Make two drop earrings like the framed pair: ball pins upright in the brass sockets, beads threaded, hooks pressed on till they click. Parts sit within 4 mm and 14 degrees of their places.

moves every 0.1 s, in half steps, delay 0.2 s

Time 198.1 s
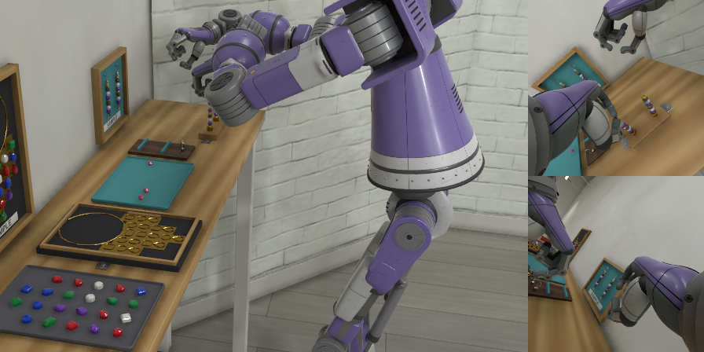C526 R450644708453574453447433448009t517530606i518564608m506543574r490540566e550625718 L474658678499600501594501466000t518465606i519444608m507456564r489458558e492625595

Lt500503501i500497500
Lt500504500i499494500m500501503r500501503
Lt500502500m500500506r500501505
Lm500500506r501502506
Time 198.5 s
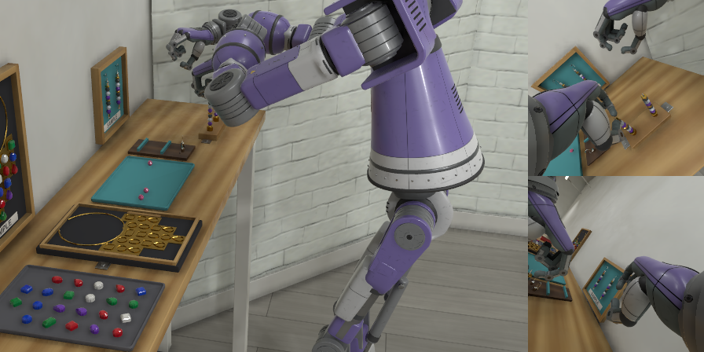C526 R450644708453574453447433448010t517529606i518565608m506543574r490540566e550625718 L474658678499600501594501466004t518468607i519441608m507456564r489458558e492625595

R505500504500506500500 L500488500m500500506r501501505
R513500513499514502500 L500466500m500500505
R522500521497522503500 L496460486503502500500m500500502r500500502
R525500520496524505500 L487476463509506502500m500500502e485494446
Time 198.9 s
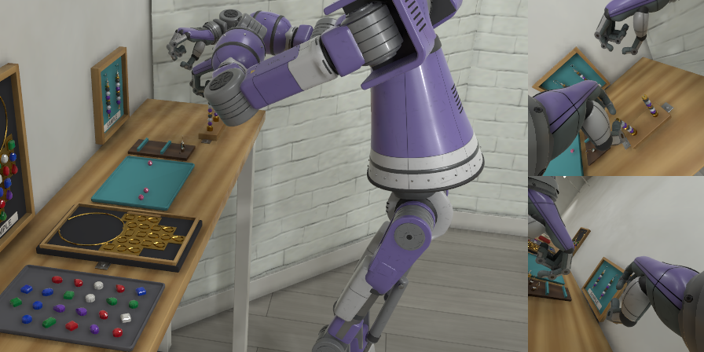C526 R451644709450574455445433450010t517529606i518565608m506543574r490540566e554627719 L474655678499600501594501466008t517469606i518437608m507456572r490460565e491624595

R520500514497518503500 L474504434516510503500e488510402
R507498504499508502500 L468526416520514504500e501520368
L465542408523516504500e515522351
L465542408525516505500e528512351
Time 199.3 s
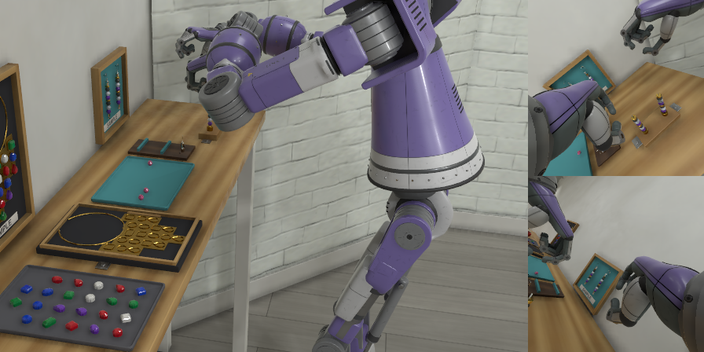C526 R454644712444572460440431459010t517529606i518565608m506543574r490540566e563632721 L470654667498599510591506460007t517469606i518437608m507457574r490460566e490626577

L468542419522514505500e534504372
R502500501 L470540436517512504500e532498402
L472540461512508502500e523498444
L473538485
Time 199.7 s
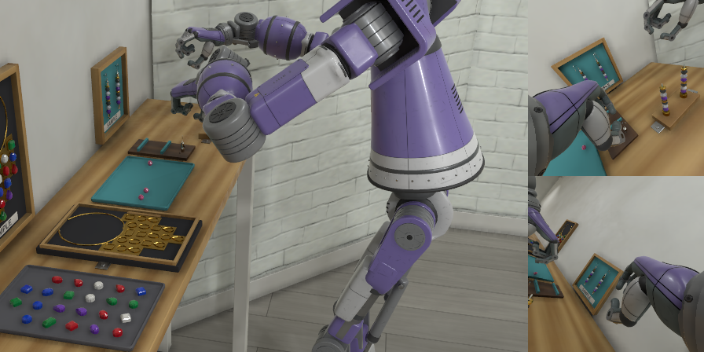C526 R454643712444572460441431459010t517529606i518565608m506543574r490540566e563632721 L464662652496597525587516453007t517469606i518437608m507457574r490460566e494627555

L481530497
L492514501
hold
hold
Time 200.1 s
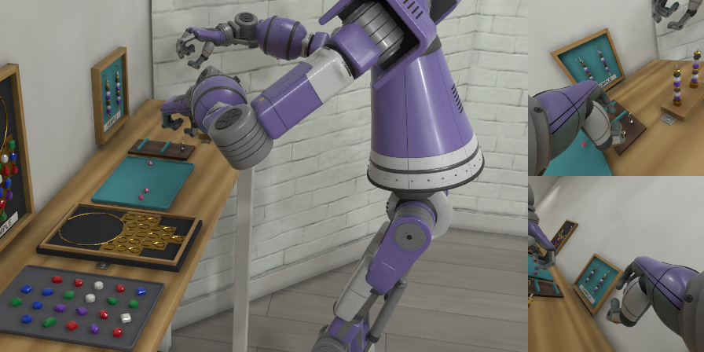C526 R454644712444572460441431459010t517529606i518565608m506543574r490540566e563632721 L459669648497596528585517451007t517469606i518437608m507456574r490460566e497627548

hold
hold
L500520500
L500540500
L501550498
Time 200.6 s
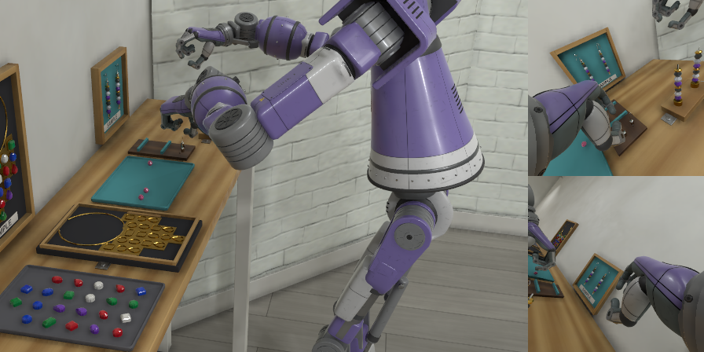C526 R454644712444572460441431459010t517529606i518565608m506543574r490540566e563632721 L459669648496596528585518451007t517469606i518437608m507456574r490460566e497627548

L501542498
L501534498
L500520500
hold
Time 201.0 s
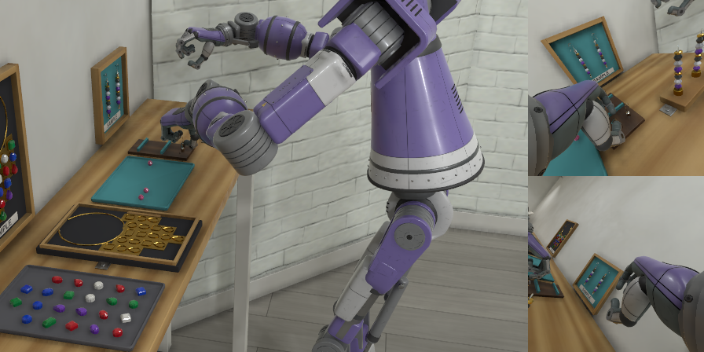C526 R454643712444572460441431459010t517529606i518565608m506543574r490540566e563632721 L459677648497596528586517451007t517469606i518437608m507456574r490460566e500631549

hold
hold
Lt500495500i501505500
hold
Li501505500
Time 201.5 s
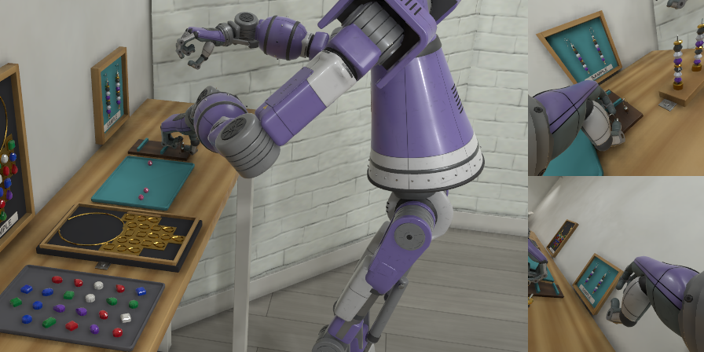C526 R454643712444572460441431459010t517529606i518565608m506543574r490540566e563632721 L459680648496596528586518451007t517469606i518437608m507456574r490460566e501632549

Li500505500
Lt500499500i500505500
Lt500499500i500505500
Lt500498500i501505500
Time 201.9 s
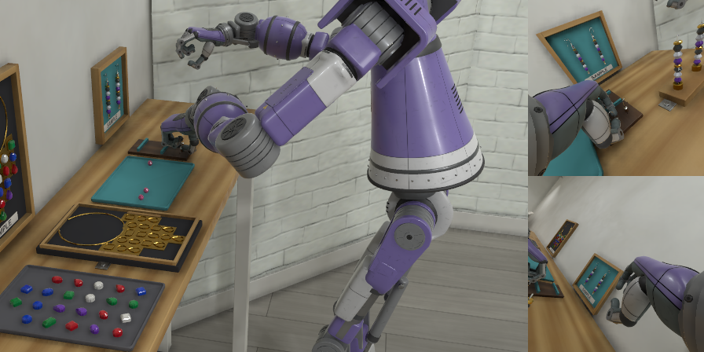C526 R454643712444572460441431459010t517529606i518565608m506543574r490540566e563632721 L459680648496596528585518451000t518464606i519443608m507456574r490460566e501632549

Lt500500499i500501499
Lt501498498i501502498m500500497r500500498
Lr500500497
L499496502t500496498i500504498m500500497
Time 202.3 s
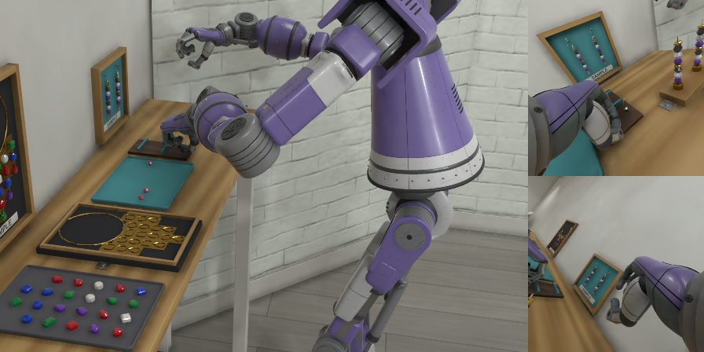C526 R454643712444572460441431459010t517529606i518565608m506543574r490540566e563632721 L459680648496596528585518451000t517464607i519446608m507456574r490460566e501632549

L500484500i500504499m500500497r500500497
L502466501m500500497r500500497
L502450501m500500497
L504436514m500500497r500499498e479476506
